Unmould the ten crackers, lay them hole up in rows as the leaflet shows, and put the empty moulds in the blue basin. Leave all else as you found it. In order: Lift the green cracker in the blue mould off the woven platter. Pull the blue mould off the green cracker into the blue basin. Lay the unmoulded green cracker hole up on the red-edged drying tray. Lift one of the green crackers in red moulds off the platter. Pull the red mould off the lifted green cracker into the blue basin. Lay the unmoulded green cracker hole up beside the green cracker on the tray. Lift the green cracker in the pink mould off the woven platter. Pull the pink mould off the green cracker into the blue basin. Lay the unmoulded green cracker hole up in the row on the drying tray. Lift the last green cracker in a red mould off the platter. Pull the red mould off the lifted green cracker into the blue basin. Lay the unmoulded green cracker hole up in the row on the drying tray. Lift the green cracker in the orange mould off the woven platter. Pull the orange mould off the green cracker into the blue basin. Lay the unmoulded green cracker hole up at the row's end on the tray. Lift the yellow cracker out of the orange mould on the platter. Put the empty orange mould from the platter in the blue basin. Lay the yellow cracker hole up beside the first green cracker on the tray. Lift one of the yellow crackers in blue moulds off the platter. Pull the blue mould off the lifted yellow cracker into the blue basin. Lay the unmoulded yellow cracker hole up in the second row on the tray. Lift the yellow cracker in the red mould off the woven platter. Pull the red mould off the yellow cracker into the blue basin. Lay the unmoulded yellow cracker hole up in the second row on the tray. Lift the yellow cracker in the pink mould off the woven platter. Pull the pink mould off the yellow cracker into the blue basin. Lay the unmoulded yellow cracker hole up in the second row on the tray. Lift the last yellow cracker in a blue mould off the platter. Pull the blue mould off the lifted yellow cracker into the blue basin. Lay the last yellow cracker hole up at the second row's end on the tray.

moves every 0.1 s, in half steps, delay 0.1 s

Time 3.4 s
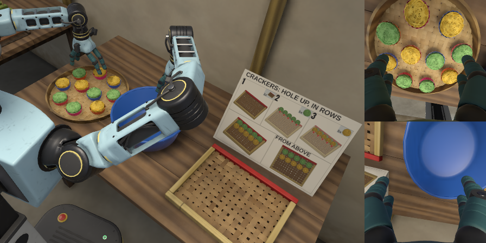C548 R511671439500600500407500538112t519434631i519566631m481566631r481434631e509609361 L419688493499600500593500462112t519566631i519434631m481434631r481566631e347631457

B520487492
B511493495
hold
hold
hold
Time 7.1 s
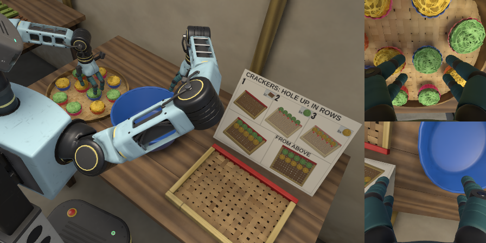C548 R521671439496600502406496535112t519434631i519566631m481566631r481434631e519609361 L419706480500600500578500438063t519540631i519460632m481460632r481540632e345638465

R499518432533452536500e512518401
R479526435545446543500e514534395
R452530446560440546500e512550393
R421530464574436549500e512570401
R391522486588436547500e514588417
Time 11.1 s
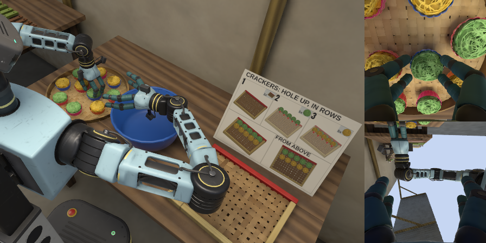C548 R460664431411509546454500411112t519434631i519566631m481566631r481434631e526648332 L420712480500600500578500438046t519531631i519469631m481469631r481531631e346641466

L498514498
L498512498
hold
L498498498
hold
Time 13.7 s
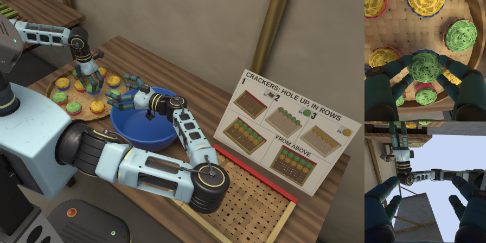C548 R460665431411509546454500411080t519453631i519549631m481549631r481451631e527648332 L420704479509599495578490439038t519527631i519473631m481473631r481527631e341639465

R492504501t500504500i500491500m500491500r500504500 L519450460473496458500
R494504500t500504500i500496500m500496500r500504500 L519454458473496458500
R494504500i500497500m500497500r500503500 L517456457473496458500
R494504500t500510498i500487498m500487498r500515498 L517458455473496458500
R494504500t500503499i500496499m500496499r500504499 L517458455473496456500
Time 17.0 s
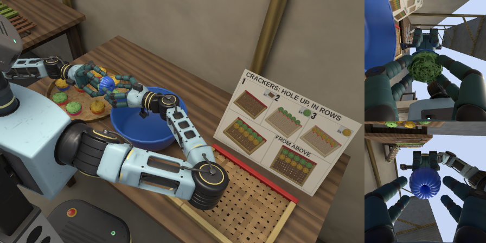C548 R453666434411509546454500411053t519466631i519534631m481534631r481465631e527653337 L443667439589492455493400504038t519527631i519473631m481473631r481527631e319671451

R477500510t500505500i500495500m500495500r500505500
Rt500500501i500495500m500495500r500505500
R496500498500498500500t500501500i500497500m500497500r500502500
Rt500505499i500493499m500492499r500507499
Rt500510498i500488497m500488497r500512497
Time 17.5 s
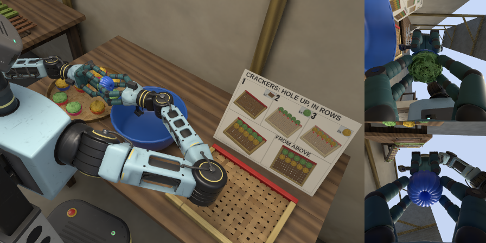C548 R449666436411509545455500411047t519467631i519531631m481531631r481469631e527657341 L443667439589492455493400504038t519527631i519473631m481473631r481527631e319671451

R496500498500500500500i500487497m500486497r500514497
hold
hold
hold
R502498496
R508498493
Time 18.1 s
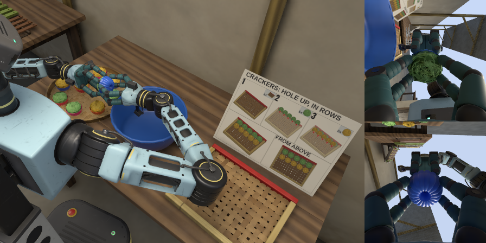C548 R449666436411509545455500411044t519469631i519529631m481530631r481470631e527657341 L443667439589492455493400504038t519527631i519473631m481473631r481527631e319671451

R521498486500500498500
R537500479498500494500
R541504479493500486500
R537512483488500477500
R525518492483500467500
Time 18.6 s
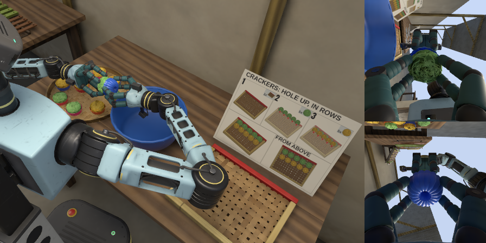C548 R454666434412512545455500411045t519469631i519530631m481530631r481470631e527653337 L443667439589492455493400504038t519527631i519473631m481473631r481527631e319671451

R518524497481500461500
R512528501479500457500
R510528501479500456500
R510528501479500456500
R512528501479500456500
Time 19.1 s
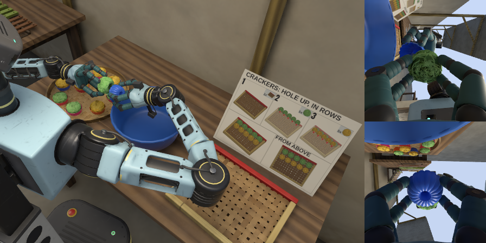C548 R459672433418541541455500411045t519469631i519530631m481530631r481470631e528650338 L443667439589492455493400504038t519527631i519473631m481473631r481527631e319671451

R512528501479500456500
R510528501479502456500
R510528501479502456500
R510528501479502456500 Li501512497m501513496r501488497
R510530503479500456500
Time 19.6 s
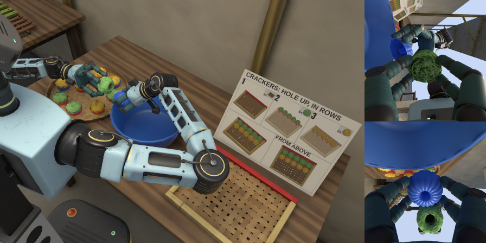C548 R462679433436570532455500411045t519469631i519530631m481530631r481470631e528652347 L443667439589492455493400504038t519527631i519473631m481473631r481527631e319671451

R508528503479500456500
R508530501479500456500
R508530501479500456500
R508532501479500456500
R510538501479500456500
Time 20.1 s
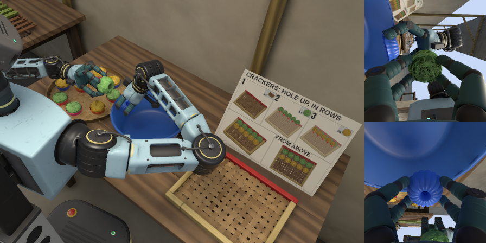C548 R464686434462590519455500411045t519469631i519530631m481530631r481470631e527654361 L443667439589492455493400504038t519527631i519473631m481473631r481527631e319671451

R512558501479500456500e479504570
R516580501479500457500e478512560
R516606501481500463500e478524548 Li501512497m501512497r501488497
R516620501486500469500e479532536
R510616499490500481500
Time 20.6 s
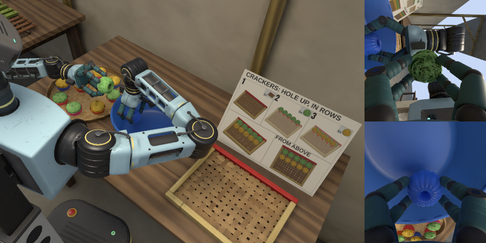C548 R468700434491600504455500411045t519469631i519530631m481530631r481470631e523656375 L443667439589492455493400504038t519527631i519473631m481473631r481527631e319671451

R506596498
R502564498500500496500
R500538498 Li501512497m501512497r501488497
Li501512497m501512497r501488497
R498506498 Li501512497m501512497r501488497
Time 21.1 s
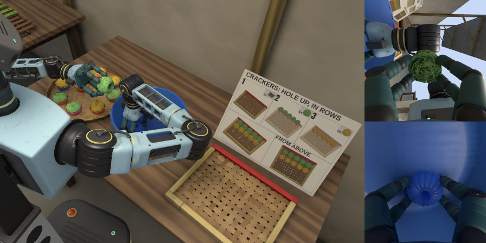C548 R470719434500600500455500411045t519469631i519530631m481530631r481470631e521661377 L443667439589492455493400504038t519527631i519473631m481473631r481527631e319671451

Li501512497m501512497r501488497
Li501512497m501512497r501488497
Li501512497m501512497r501488497
Li501512497m501512497r501488497
Rt500504499i500494499m500493499r500506499 Li501512497m501512497r501488497
R500498498t500501500i500501500m500501500r500500499 Li501512497m501512497r501488497
R500490498t500498500i500502500m500502500r500498500 Li501512497m501512497r501488497
R500480498t500496500i500504500m500504500r500496500 Li501512497m501512497r501488497
R498458498500500502500 Li501512497m501512497r501488497
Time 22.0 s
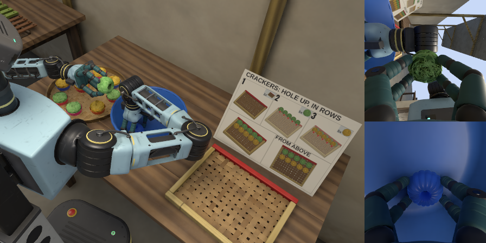C548 R470719434500600500455500411048t519468631i519532631m481532631r481469631e521662377 L443667439589492455492400504038t519527631i519473631m481473631r481527631e319671451

R498430498502500504500t500498500i500503500m500503500r500497500 Lt499493499i501512497m501512497r501488497
R498414496507500512500 Li501512497m501512497r501488497
R496418496512500523500 Li501512497m501512497r501488497
R494432494517500533500 Li501512497m501512497r501488497
R494442496519500539500 Li501512497m501512497r501488497
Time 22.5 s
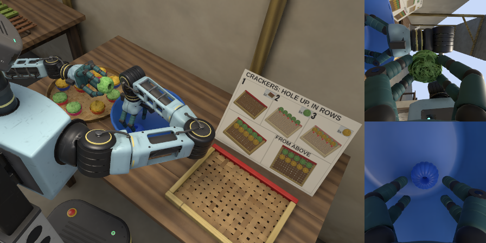C548 R469706434494600503455500411054t519465631i519535631m481535631r481465631e523657375 L443667439589491455492400504038t518527631i519473631m481473631r481527631e319671451

R494446496519500543500 Li501512497m501512497r501488497
R494448494519500543500 Li501512497m501512497r501488497
R494450494521500543500 Li501512497m501512497r501488497
R492450495521500543500 Li501512497m501512497r501488497
R490452495521500544500 Li501512497m501512497r501488497
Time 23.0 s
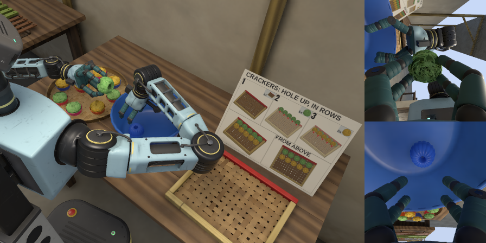C548 R467694434466592517455500411054t519465631i519535631m481536631r481465631e527655361 L443667439589492455493400504038t518527631i519473631m481473631r481527631e319671451

R486452495521500544500 Li501512497m501512497r501488497
R484452495521500544500 Li501512497m501512497r501488497
R484452495523500542500 Li501512497m501512497r501488497
R486454495523500542500 Li501512497m501512497r501488497
R486454495521500543500 Li501512497m501512497r501488497
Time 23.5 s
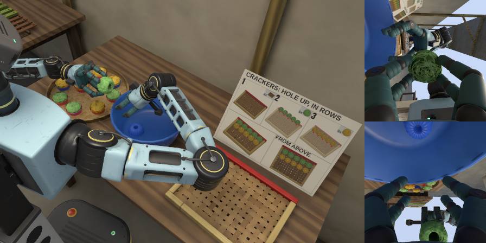C548 R464684433440574531455500411054t519465631i519535631m481536631r481465631e528653347 L443667439589492455493400504038t518527631i519473631m481473631r481527631e319671451

R484454495521500544500 Li501512497m501512497r501488497
R484454495521500544500 Li501512497m501512497r501488497
R484454495521500544500 Li501512497m501512497r501488497
R484454495521500543500 Li501512497m501512497r501488497
R480456496521500543500 Li501512497m501512497r501488497
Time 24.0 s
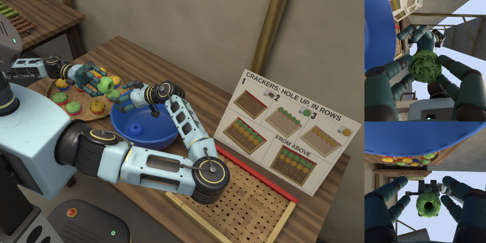C548 R460674433421546540455500411054t519465631i519535631m481536631r481465631e528650338 L443667439589492455493400504038t518527631i519473631m481473631r481527631e319671451

R478462500523500542500 Li501512497m501512497r501488497
R476472502521500541500 Li501512497m501512497r501488497
R476484506517500533500 Li501512497m501512497r501488497
R480494506512500523500 Li501512497m501512497r501488497
Li501512497m501512497r501488497
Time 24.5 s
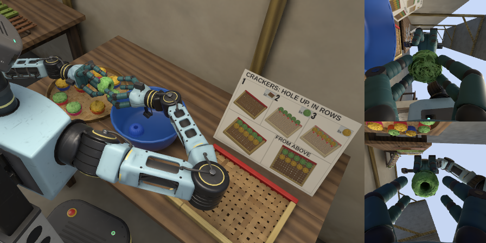C548 R456666433412515545455500411054t519465631i519535631m481536631r481465631e527651335 L443667439589492455493400504038t518527631i519473631m481473631r481527631e319671451

R494500500 Li501512497m501512497r501488497
Li501512497m501512497r501488497
Li501511497m501512497r501488497
Li501511497m501512497r501488497
R494500500t500505500i500495500m500495500r500505500 Li501511497m501512497r501488497
R477502508 Li501511497m501512497r501488497
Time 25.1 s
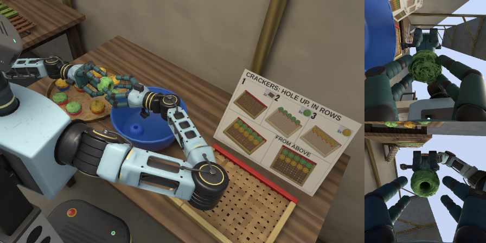C548 R455666434411509545455500411054t519465631i519535631m481535631r481465631e527653336 L443667439589492455493400504038t518527631i519473631m481473631r481527631e319671451

R459502517t500505500i500495500m500495500r500505500 Li501511497m501512497r501488497
R461502515t500505500i500495500m500495500r500505500 Li501511497m501512497r501488497
Rt500505500i500495500m500495500r500505500 Li501511497m501512497r501488497
Rt499500500i500495500m500495500r500505500 Li501511497m501512497r501488497
Rt500499500i500495500m500494500r500499500 Li501511498m501512497r501488497
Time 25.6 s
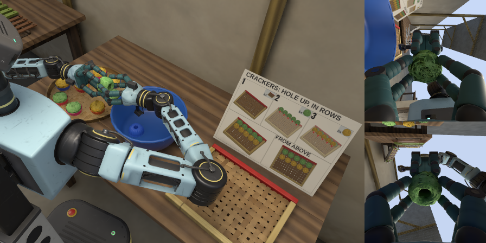C548 R449666436411509545455500411041t519471631i519528631m481529631r481472631e527657341 L443667439589492455493400504038t518527631i519473630m481473631r481527631e319671451

Rt500503499i500496499m500495499r500504499
Rt500508499i500492498m500492498r500510498
Rt500511498i500488497m500488497r500516497
Rm500488497
Ri500488497r500513497
hold
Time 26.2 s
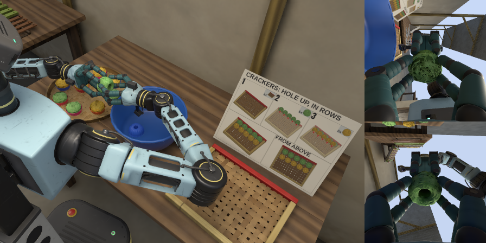C548 R449666436411509545455500411037t519473631i519526631m481526631r481473631e527657341 L443667439589492455492400504038t518527631i519473631m481473631r481527631e319671451

R496500498500500500500 Lt500496499i501506499m501506499r501494499
Lt501500500i500500499m500499500r500499500
R504500496 L494500502t500502500i500498500m500498500r500502500
R515500489500500498500 L484500505502500502500t500504500i500496500m500496500r500504500
R540502477495500492500 L475500512505500508500t499511500i500490500m500490500r500511500
R569508461491502485500t499505499i500492498m500492498r500508498 L467500515511502517500t500511500i500489500m500489500r500511500
R596514449486504479500 L463500517516502525500m500492500
R612520439484504475500t499506499i500490498m500491498r500510498 L465502517518504529500
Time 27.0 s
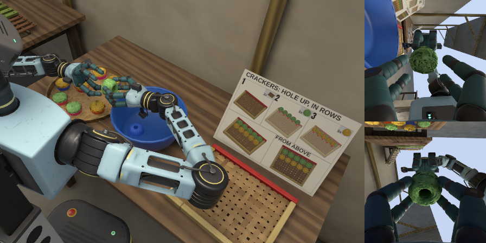C548 R455667433412513545454499411037t519473631i519526631m481526631r481473631e527652336 L440667441589496454496400501057t518537631i519464631m481464631r481536631e316668450

R620522437482504471500t500507499i500488497m500489497r500511497e476422428 L473506518520504531500
R622522437480504471500t500508499i500487497m500487497r500512497e471430438 L484510521521504533500
R624520436480504471500e470442448 L494516525521504535500e512450521
R623522434480502469500t500508498 L502520526521504535500
R623522434480502469500 L506522528521504535500
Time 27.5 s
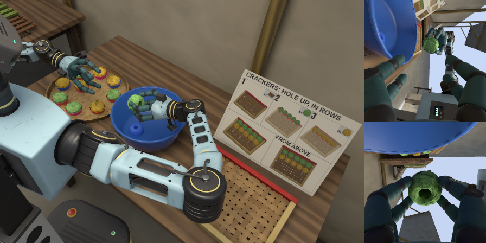C548 R479672421418535546450497413037t519473631i519526631m481526631r481473631e522635321 L435669445586522453518403487064t519540631i519460631m481460631r481540631e313657453

R623522434480504469500 L506524528523502532500
R621522435480504469500 L506524528523502532500
R621522435480504469500 L506524526523502532500
R621524435480504469500 L506524526521504535500
R623524434480504469500 L508524525521504535500
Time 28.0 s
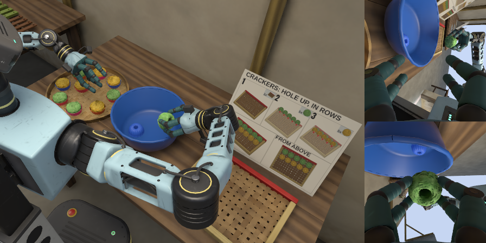C548 R505677407429558541447496415037t519474631i519526631m481526631r481473631e517627315 L436675451576549457540413472064t519540631i519460631m481460631r481540631e320650458

R621524435480504469500 L508524525523504534500
R622522437480504469500 L506524526523502532500
R622522437480504469500 L506524526523502532500
R622522437480504469500 L506524528523502532500
R621524435479504467500 L508524525523504532500
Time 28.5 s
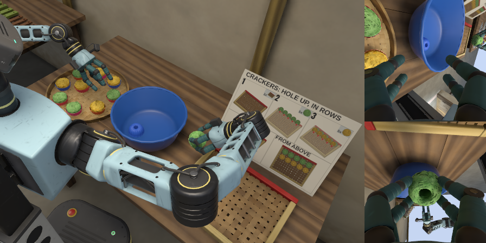C548 R532683394444576534444496417037t519474631i519526631m481526631r481473631e517624316 L438681457560571464558430458064t519540631i519460631m481460631r481540631e329644462

R621524435479504467500 L508524525523504532500e559464514
R619524435479504467500 L508524525521504533500
R620524437480504469500 L506524526523502532500
R620524437480504469500 L506524526523502532500
R620524437478506470500 L506524526523502532500
